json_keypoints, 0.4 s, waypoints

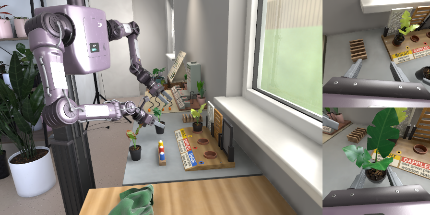R 347 148 85, 54 60 -59, 74 -67 1, 55. L 348 357 157, 72 -1 -69, -1 -100 0, 76. Base. Camera 700 -906 522, -29 91 -30, 96 29 -5
{"right": {"points": [282.2, 75.7, 156.0, 319.4, 172.5, 84.9, 375.2, 122.6, 85.5]}, "left": {"points": [260.9, 357.8, 240.1, 347.2, 308.9, 157.2, 348.1, 404.8, 157.1]}, "base": [0.0, 0.0, 0.000]}

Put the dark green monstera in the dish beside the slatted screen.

{"right": {"points": [437.5, 47.7, 174.6, 462.6, 148.1, 104.1, 522.2, 107.8, 104.6]}, "left": {"points": [261.4, 357.7, 240.0, 347.7, 308.8, 157.0, 348.5, 404.8, 156.9]}}
